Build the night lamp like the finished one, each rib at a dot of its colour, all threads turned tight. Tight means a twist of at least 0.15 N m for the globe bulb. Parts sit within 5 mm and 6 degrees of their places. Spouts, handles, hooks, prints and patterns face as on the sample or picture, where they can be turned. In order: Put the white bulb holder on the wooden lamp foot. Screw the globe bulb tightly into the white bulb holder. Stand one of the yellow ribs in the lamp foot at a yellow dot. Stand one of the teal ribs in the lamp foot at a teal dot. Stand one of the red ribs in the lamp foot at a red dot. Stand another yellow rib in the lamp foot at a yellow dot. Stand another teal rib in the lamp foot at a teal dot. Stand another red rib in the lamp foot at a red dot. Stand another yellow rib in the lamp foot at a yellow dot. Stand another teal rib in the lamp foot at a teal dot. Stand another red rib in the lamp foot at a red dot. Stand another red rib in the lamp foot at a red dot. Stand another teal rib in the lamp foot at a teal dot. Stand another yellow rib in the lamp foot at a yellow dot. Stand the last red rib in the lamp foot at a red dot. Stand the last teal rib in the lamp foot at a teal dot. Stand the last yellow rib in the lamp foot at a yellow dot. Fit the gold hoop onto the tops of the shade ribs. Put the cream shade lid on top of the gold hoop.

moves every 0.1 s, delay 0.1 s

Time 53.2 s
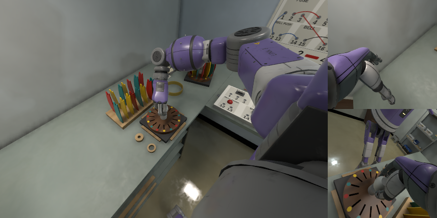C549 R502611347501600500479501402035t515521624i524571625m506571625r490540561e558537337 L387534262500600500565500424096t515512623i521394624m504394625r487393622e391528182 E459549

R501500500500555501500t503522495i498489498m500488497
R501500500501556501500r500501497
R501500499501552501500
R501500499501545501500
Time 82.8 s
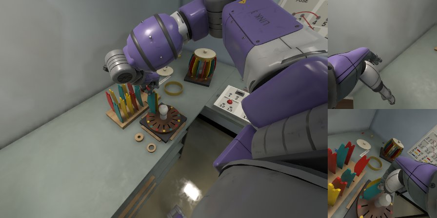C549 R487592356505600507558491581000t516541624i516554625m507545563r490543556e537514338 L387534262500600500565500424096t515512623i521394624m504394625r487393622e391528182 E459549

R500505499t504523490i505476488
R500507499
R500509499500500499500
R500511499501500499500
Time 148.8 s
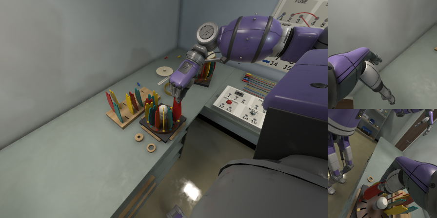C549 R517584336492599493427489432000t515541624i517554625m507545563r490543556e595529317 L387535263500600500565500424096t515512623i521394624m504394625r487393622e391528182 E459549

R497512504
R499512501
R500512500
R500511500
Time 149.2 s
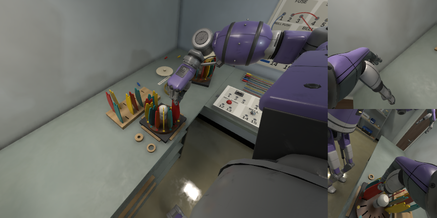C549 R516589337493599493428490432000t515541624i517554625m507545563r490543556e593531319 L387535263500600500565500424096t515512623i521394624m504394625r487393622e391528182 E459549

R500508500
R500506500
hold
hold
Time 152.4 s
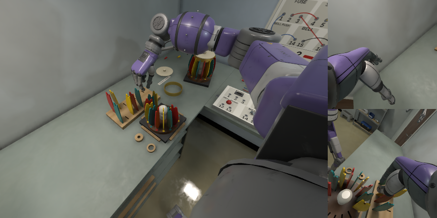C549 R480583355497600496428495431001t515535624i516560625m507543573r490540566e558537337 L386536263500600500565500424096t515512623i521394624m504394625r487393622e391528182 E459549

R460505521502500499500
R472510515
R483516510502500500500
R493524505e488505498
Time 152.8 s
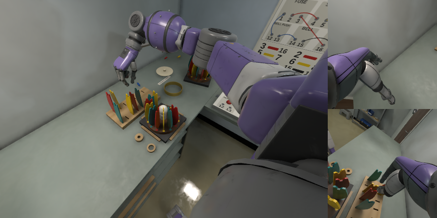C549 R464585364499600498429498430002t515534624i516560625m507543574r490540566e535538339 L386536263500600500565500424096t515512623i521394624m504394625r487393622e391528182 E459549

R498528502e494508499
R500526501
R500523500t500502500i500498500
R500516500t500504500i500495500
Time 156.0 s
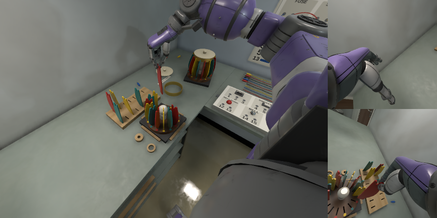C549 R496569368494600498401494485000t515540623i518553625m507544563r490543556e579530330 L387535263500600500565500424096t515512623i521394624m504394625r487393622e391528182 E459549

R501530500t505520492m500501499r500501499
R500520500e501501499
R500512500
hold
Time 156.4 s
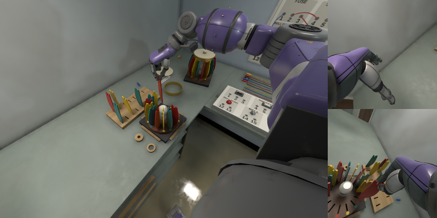C549 R497582368494600498401494485000t515540623i518553625m507545563r490543556e579533329 L386535263500600500565500424096t515512623i521394624m504394625r487393622e391528182 E459549

R500502500
hold
hold
hold
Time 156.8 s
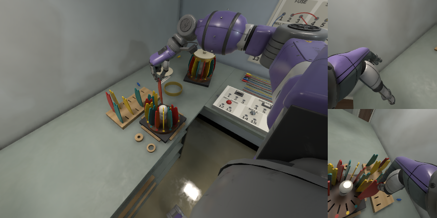C549 R496583369494600499401494485000t515540624i518553625m507545562r490543555e579533329 L386536263500600500565500424096t515512623i521394624m504394625r487393622e391528182 E459549

R500501499500502501500
R499502497500503501500
R499504496500505501500
R498506495500506501500
R499508495500506501500
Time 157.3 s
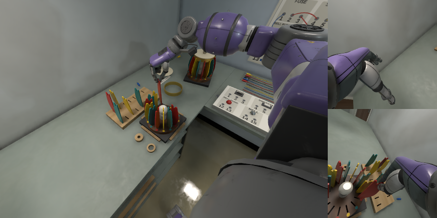C549 R496584368493600499401493489000t515540624i518553625m507545562r490543555e580533328 L386536263500600500565500424096t515512623i521394624m504394625r487393622e391528182 E459549

R500509496500504501500
R500510498500502500500
R500511500
R499512500
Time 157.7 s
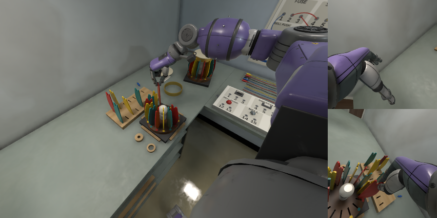C549 R496588366492600499400492496000t515540624i518553625m507545562r490543555e582533327 L386536263500600500565500424096t515512623i521394624m504394625r487393622e391528182 E459549

R500511500
R500508500
R500505500
Rt506520492
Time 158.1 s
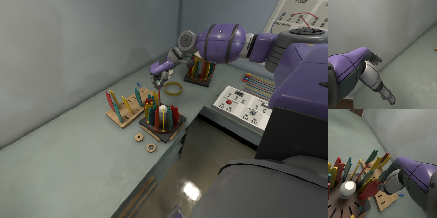C549 R496593366492600499400492496000t515540624i518553625m507545562r490543555e582535327 L386536263500600500565500424096t515512623i521394624m504394625r487393622e391528182 E459549

R500502500
hold
hold
R501502500t505521491i503478489
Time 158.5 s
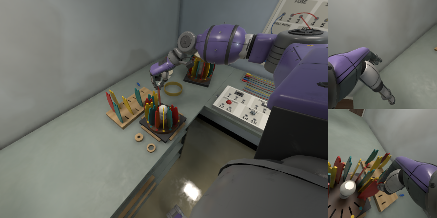C549 R496593366492600499400492496000t516540624i518553625m507545562r490543555e582535328 L386536263500600500565500424096t515512623i521394624m504394625r487393622e391528182 E459549

R501504500500500501500
R501507500t506522490i504477488
R502509499500500501500
R503511499500500502500
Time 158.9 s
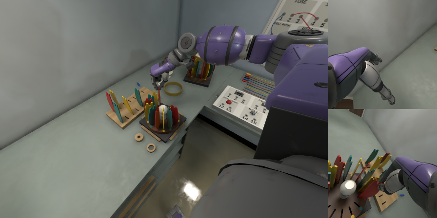C549 R496594366491600500401491496000t515540624i517553625m507545562r490543555e582535327 L386536263500600500565500424096t515512623i521394624m504394625r487393622e391528182 E459549

R503512499
R503510500500500501500
R502508500
hold
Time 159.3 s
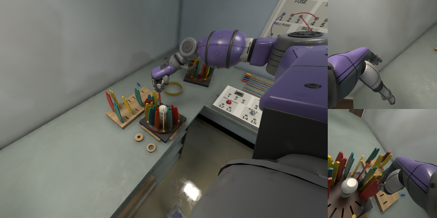C549 R497597366488599500401488496000t515541623i516553625m507545562r490543555e583536327 L386536263500600500565500424096t515512623i521394624m504394625r487393622e391528182 E459549

hold
R500503499t503511496i502488495
R500502499t500499500i500499500
R501501500i500501500
R501499500t501499500i500501500
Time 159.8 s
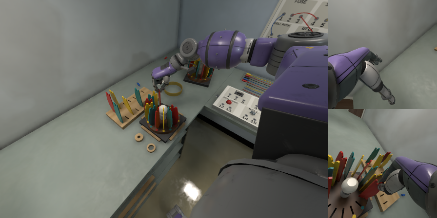C549 R497598366488599500401488496000t515540623i516554625m507545562r490543555e583536327 L386536263500600500565500424096t515512623i521394624m504394625r487393622e391528182 E459549

R500494500t501498500i500502500
R499487500t501498500i500502500
R498477499500499500500t500498500i499502500
R494471498500497500500
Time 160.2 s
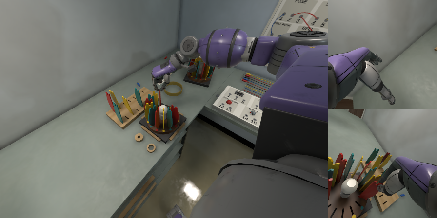C549 R497595366488599500401488496000t515537624i516556626m507545562r490543555e583535326 L386536263500600500565500424096t515512623i521394624m504394625r487393622e391528182 E459549

R484474495500494500500i500502500m500500502r500498503
R473481490500489500500t500499501i500502500m500497505r500499505
R462490487500484500500t500498501i500502500m500498508r500499505e469501517
R454497485499481500500m500499504r500499506
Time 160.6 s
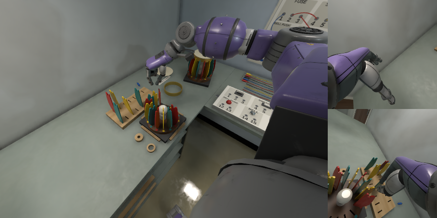C549 R490584363488599499402488486001t515536624i516558625m507545565r490542558e579534329 L386536263500600500565500424096t515512623i521394624m504394625r487393622e391528182 E459549

R449499482499479500500t500499500m500500502r500499505
R448500481500478500500m500500502r500499504
R449500482500479500500
R450501483500480500500r500499501e440503508
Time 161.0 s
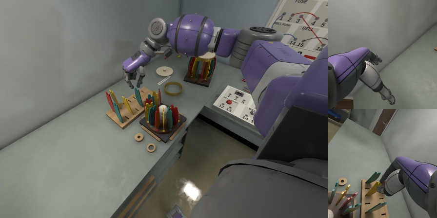C549 R469583356489599495411488457002t515534625i516559626m507543570r490541565e559537337 L387535263500600500565500424096t515512623i521394624m504394625r487393622e391528182 E459549

R455503484500482500500m499500502e444501503
R464506487500485500500r500500501e452502499
R476512491500490500500m500500502
R487517496501494500500m500501502
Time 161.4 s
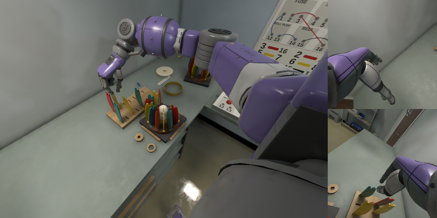C549 R450585349492599491426488434002t515534624i516559626m506543572r490540566e535538339 L387535263500600500565500424096t515512623i521394624m504394625r487393622e391528182 E459549

R495522499
R498526500m500500501
R500525501
R500522500t500503500i500497500
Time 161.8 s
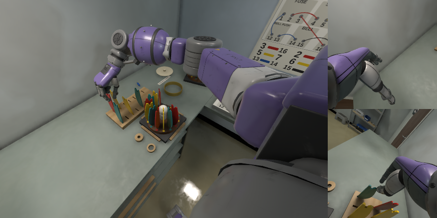C549 R446594348492599491429488430002t515534624i516559626m506544574r490541566e528542337 L387535263500600500565500424096t515512623i521394624m504394625r487393622e391528182 E459549

R500515500t500505500i500495500
R500508500t500505500i500495500
R500504500t500505500i501494500
Rt500505500i501495500
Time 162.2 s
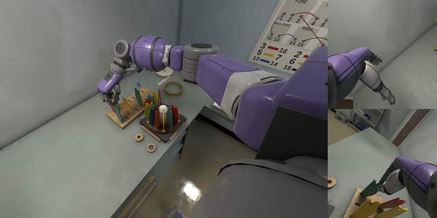C549 R446601348492599491429488430000t515538625i516556626m506543574r490541566e528546336 L387535263500600500565500424096t515512623i521394624m504394625r487393622e391528182 E459549

Rt501507497i502491496m500500499r500500499
R501501500t502516493i503484492m500500497r500500497
R501500500t503522489i504478488
R500494500i504479490m500500497r500500497
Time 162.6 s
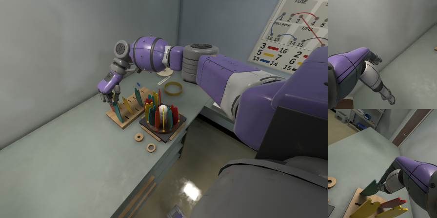C549 R446601348492599491429488430000t515540624i517553625m506543573r490541565e528546336 L386535263500600500565500424096t515512623i521394624m504394625r487393622e391528182 E459549

R500486501t502521491m500500497r500500497
R500474501t503521491m500500497
R500462500i504479490m500500497r500500497e503480505
R499451500e502474505
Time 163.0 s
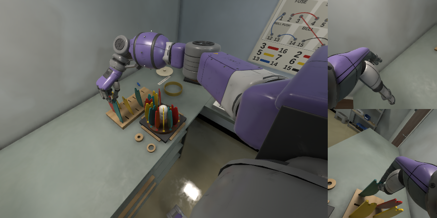C549 R446595348492599492429489430000t515540624i516553625m506543569r490541561e529544337 L386535263500600500565500424096t515512623i521394624m504394625r487393622e391528182 E459549

R501445501m500500497r500501497e502474504
R505443503499502500500e506474503
R510444505499506500500m500500497r500501498e513475502
R522445508500512500500e529476502
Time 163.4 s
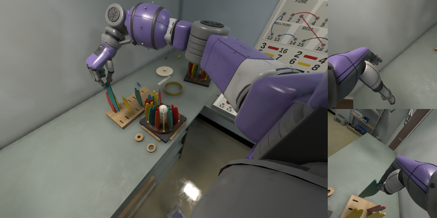C549 R447572348492599492428488431000t515540624i517553625m506544566r490541558e531532339 L387535263500600500565500424096t515512623i521394624m504394625r487393622e391528182 E459549

R534450511500518500500m500501498r500501498e544479501
R544461515500523500500e557485497
R550473517500527500500
R553485518500529500500
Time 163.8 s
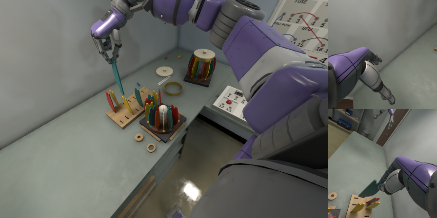C549 R461551354490599494413489452000t515540624i517553625m506544564r490542556e548523339 L386536263500600500565500424096t515512623i521394624m504394625r487393622e391528182 E459549

R553494518500529500500
R553499518500528500500
R552500517500528500500
R549502516500527499500
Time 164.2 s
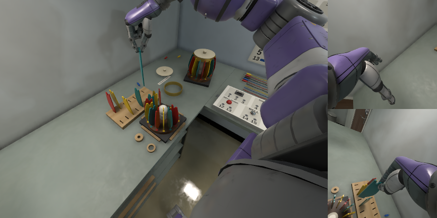C549 R484547361488599500401488494000t515540624i517553625m506545564r490543556e574523332 L387535263500600500565500424096t515512623i521394624m504394625r487393622e391528182 E459549

R544505514500524499500t505521491m500501499r500501500
R532514511500517500500
R520523507500511500500
R510534504500506499500
